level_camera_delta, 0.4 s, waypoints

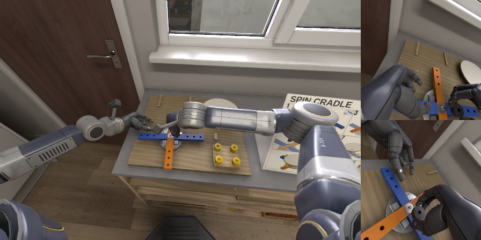R -25 507 363, 1 100 0, -44 1 90, 25, tips 15 27 124, 24 66 125, 6 67 125, -10 43 56, -22 42 51. L -132 502 395, 83 56 2, 21 -26 -94, 27, tips 15 -18 124, 15 -75 125, 6 -43 74, -10 -40 66, -22 -39 60. Base. Head 0 50. Camera 605, 0 76 65, 100 0 0

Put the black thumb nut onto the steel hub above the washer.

R480510506500493501486t501512497i499494499m500494498r500500500l500500501 L458514484523522505501t500500500i500500500m500500500r500500499l500500500 B500499500 E501500
